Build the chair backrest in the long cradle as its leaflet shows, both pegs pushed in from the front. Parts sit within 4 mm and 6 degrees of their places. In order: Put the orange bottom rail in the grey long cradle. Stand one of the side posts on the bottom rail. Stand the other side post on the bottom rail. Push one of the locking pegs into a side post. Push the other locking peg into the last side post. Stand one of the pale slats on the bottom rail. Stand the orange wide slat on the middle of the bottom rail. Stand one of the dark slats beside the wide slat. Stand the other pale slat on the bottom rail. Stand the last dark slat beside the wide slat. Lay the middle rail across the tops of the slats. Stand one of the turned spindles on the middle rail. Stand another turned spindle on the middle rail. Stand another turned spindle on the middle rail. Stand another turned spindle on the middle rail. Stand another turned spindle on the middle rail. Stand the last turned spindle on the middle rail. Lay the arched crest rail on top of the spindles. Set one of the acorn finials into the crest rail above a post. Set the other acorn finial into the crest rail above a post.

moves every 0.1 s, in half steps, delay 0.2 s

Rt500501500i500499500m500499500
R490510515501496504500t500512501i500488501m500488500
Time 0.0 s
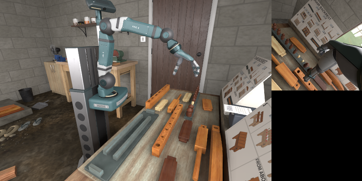C520 R571543437500600499595500469096t515488623i521606624m504606625e460476470

R477524539502490512500t500511501i500487501
R459540567503482523500t500514501i500487501m500488500
R446556592504476531500t500512500i500488500m500488500
R438566607506470535500t500513500i500489500m500488500
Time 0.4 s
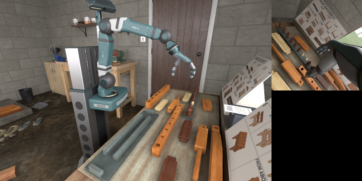C520 R566548444491600500597509476079t515500624i521593626m504595625e458476471

R435568613503466537500t500512500i500490500m500488500
R435568614503464539500t500512500i500489500m500488500
R434568616501462538500t500501500i500497500m500496500
R437568615499462536500t500507499i500494499m500498499
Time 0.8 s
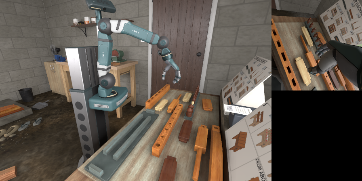C520 R551562466466594497594534499051t515514625i521579626m504580625e458476473

R440564607498462534500t500503500i500496500m500495500
R450552590498466528500m500495500
R463538568497474520500t500503500
R477522539498486512500t500509499i500494499m500498499
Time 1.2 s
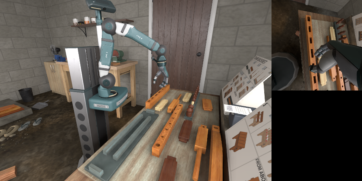C520 R538574487447583484580555523040t515519624i521574626m504575625e464477475

R490508515499494506500t501519496i500487497m500495498
Rt500504499i500497499m500498499
R502500500t500494501i500505501m500501501
hold
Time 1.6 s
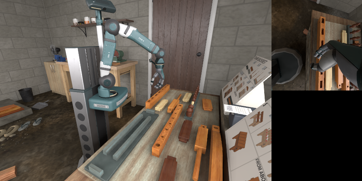C520 R535577491444580479575560528021t516532622i521564624m504570624e466477476

R500498500
R500492500e500492500
R500484500e500482500
R500474500e502472500
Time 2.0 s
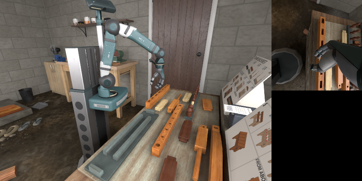C520 R535576492444580479575560528036t515521624i521572626m504573625e466477476

R500466500e500464500
R500458500e500460500
R500452500e496458499
R500448500e494458499
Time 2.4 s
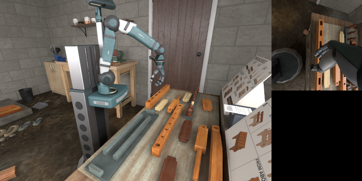C520 R535569492444580479575560527037t515521624i521573626m504573625e466470476

R500452500e498458500
R500458500e500458500
R500460500e502458500
R500460500e500458500
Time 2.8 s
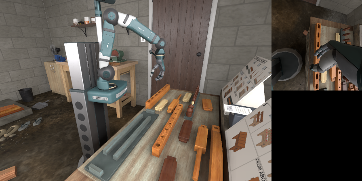C520 R535559492444580479575560528037t515521624i521573626m504573625e465461476

R500458500e500458500
R500458500e500458500
R500458500e500458500
R500460498e500458500
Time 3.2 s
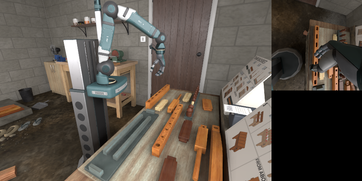C520 R535550492444580479575560527037t515521624i521573626m504573625e465452476

R500460498e500458500
R500458500e500458500
R500458500e500458500
R500456500e498458500
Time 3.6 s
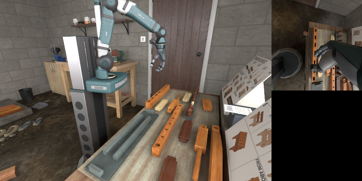C520 R535541492444580479575560527037t515521624i521573626m504573625e466443476

R500458500e500458500
R500460500e500458500
R500460500e500458500
R500458500e498458500
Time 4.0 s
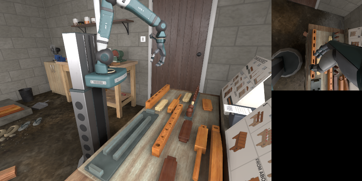C520 R535532492444580479575560528037t515521624i521573626m504573625e466434476

R500460500e500458500
R498460500e500458500
R500458500e500458500
R500458500e500458500
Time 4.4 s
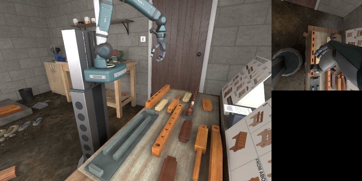C520 R535523492444580479575560527037t515521624i521573626m504573625e466425476

R500456500e500458500
R500456500e500458500
R500458500e500458500
R500460500e502458500
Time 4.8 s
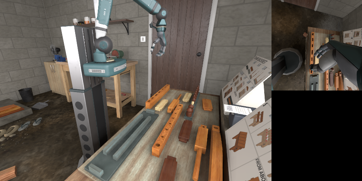C520 R535514492444580479575560527037t515521624i521573626m504573625e465416476

R500464500e502458500
R500470498e506460501
R500480498e504470501
R500488500e502484500
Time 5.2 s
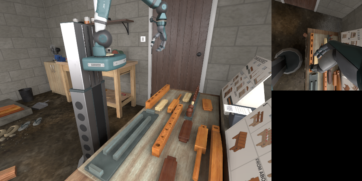C520 R535506492444580479575560528037t515521624i521573626m504573625e466407476

hold
hold
hold
hold
B500500499
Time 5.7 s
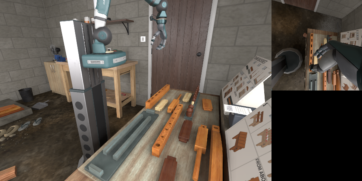C520 R535505492444580479575560527037t515521624i521573626m504573625e466405476

B500500495
B500500487
B500500479
R500500498 B500500472
B500500465
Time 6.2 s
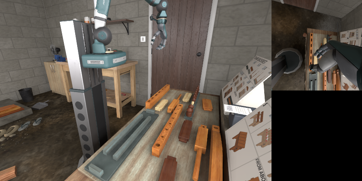C520 R535505489443580481576560526037t515521624i521573626m504573625e466405475

B500500458
B500500451
B500500445
R500498498500502500500 B500500439
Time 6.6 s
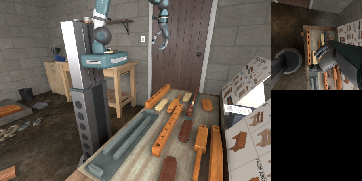C520 R536505478442580487578560517037t515521624i521573626m504573625e466405472

B500500434
R498500498 B500500430
B500500426
B500500422
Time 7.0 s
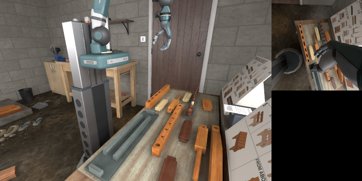C520 R534505460440580499580560502037t515521624i521573626m504573625e464405466

B500500419
B500500417
B500500415
B500500414
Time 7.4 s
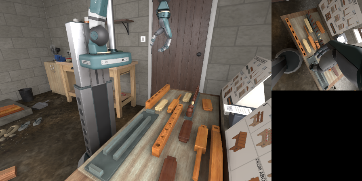C520 R527505437442580512578560483037t515521624i521573626m504573625e460405460

B500500414
B500500414
B500500416
B500500417
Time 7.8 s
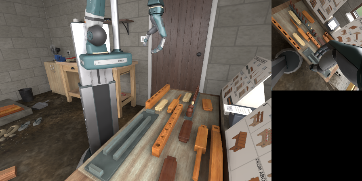C520 R514505416447580527572560464037t515521624i521573626m504573625e455405454

B500500420
B500500423
B500500427
B500500431
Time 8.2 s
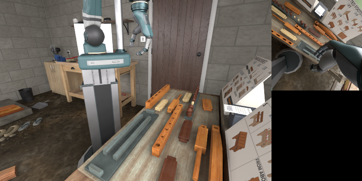C520 R497505399455580539561560448037t515521624i521573626m504573625e449405451

B500500436
B501500442
B501500448
B500500454
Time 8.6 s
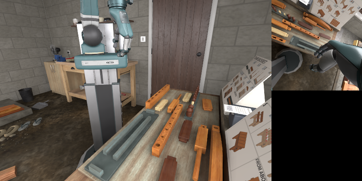C520 R480505388463580547549560437037t515521624i521573626m504573625e443405448

B499500460
R502498502 B500500467
B500500475
B500500483
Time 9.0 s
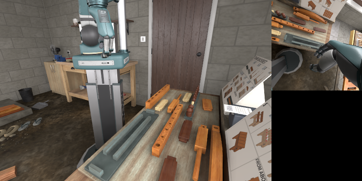C520 R468505383470580552540560431037t515521624i521573626m504573625e440405448

R502500500500498500500 B500500490
B498500495
B491500494
B480501486
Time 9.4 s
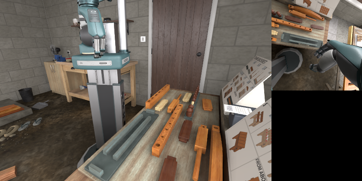C520 R464505382472580553538560429037t515521624i521573626m504573625e439405448

B468501476
B457501470
R499500504 B447502464
R500500502 B440502457
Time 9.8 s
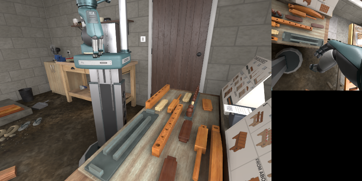C520 R460505390474580554534560428037t515521624i521573626m504573625e439405460

B436503454
B434503453
B434503453
R500500500 B436503456
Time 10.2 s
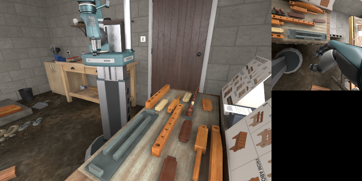C520 R455505413482580557525560424037t515521624i521573626m504573625e443405486

B441503458
B448502463
B457502470
B467501477
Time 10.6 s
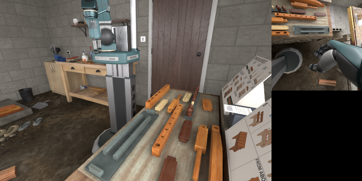C520 R452505437489580559514560421037t515521624i521573626m504573625e450405509

B478501486
R500500498 B490501495
hold
hold
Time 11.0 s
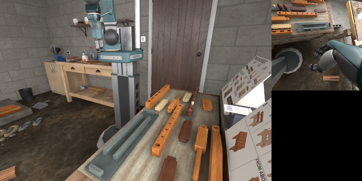C520 R452505449493580559509560420037t515521624i521573626m504573625e454405519

hold
hold
hold
hold
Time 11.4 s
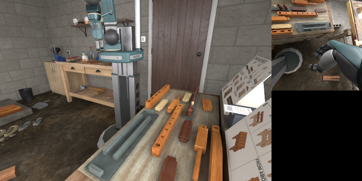C520 R453505448493580559510560420037t515521624i521573626m504573625e453405519

R523516509498486500500 B500500500
R550536521496470499500
R578554532494454501500
R598566539490444501500
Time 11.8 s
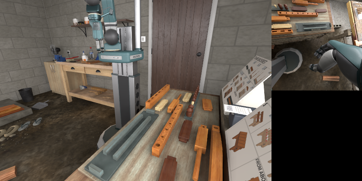C520 R455507449489581558515559421037t515521624i521573626m504573625e454405519

R605574544488442498500
R607576546486446498500
R609576547482454496500
R609576547481462491500
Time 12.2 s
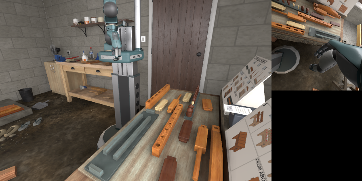C520 R475522457468584544545554429037t515521624i521573626m504573625e459405518

R609576548479470489500
R611576549480476485500
R611576549480482481500
R611576549483484478500
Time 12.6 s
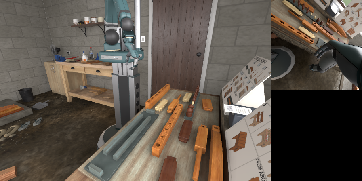C520 R496538466464591522566542438037t515521624i521573626m504573625e468408513

R608576550485486476500
R606576550487488474500
R607578548488488472500
R605578548489490472500
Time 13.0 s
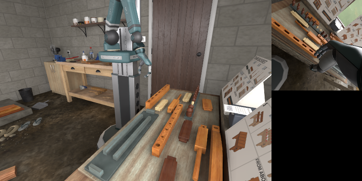C520 R518555474476597508578524443037t515521624i521573626m504573625e486416505

R595574545493492473500
R582570539495494477500
R555560525498496484500
R528548514499498490500
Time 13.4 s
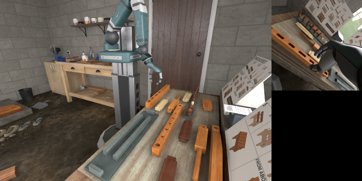C520 R539571483494600501585506448037t515521624i521573626m504573625e507431501

R511528506
hold
R502500502
hold
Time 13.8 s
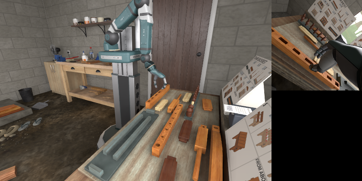C520 R544579485499600500586500449037t515521624i521573626m504573625e513438500

R500504500
R502522500
R504544501500502498500
R502552500
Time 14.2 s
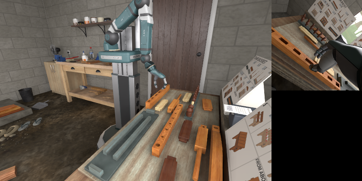C520 R545580485500600500586500449037t515521624i521573626m504573625e514440499

R500546500500500500500
R500526502
hold
R500500500
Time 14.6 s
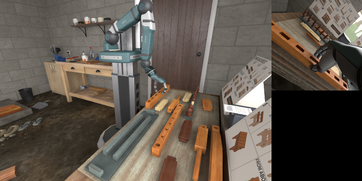C520 R545590485500600500586500449037t515521624i521573626m504573625e519449496

Rt500506500i500494500m500495500
hold
Ri500494500m500495500
Rt500504500i500494500m500495500
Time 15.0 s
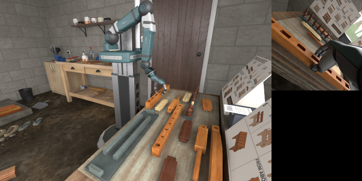C520 R545590485500600500586500449030t515525624i521569626m504570625e519449496

Rt500499500i500499500m500495500
Rt500501500i500497500m500499500
Rt501509498i500494498m500499499
Rt501516496i500490497m500497498
Rt502520494i499488496m500495498
Ri499488496
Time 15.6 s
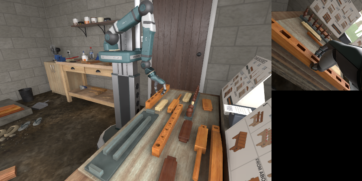C520 R545590485500600500586500449024t515527624i521566626m504566625e519449496

Ri499487496m500494498
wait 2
R500470500
R503442496
R520426486
R539426477
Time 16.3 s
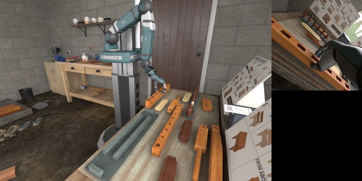C520 R546584485500600500586500449024t515527624i521566626m504566625e516444498

R546444472
R540468475
R522486487
hold
